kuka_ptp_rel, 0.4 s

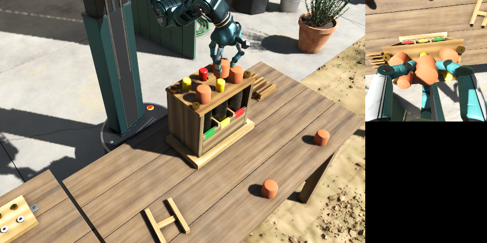R joints 23 55 75 35 -105 132, 618 -168 394, 1 -3 -100, -76 -65 2, 49, tips 0 -32 152, 28 16 152, -29 17 152. Torso joints 743. Base. Camera 1020 -987 1037, -40 57 -72, 82 57 0

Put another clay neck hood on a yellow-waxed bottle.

PTP_REL {A1 0.12, A2 0.01, A3 -1.45, A4 1.42, A5 -0.14, A6 -1.67}
GRIP(33.6)
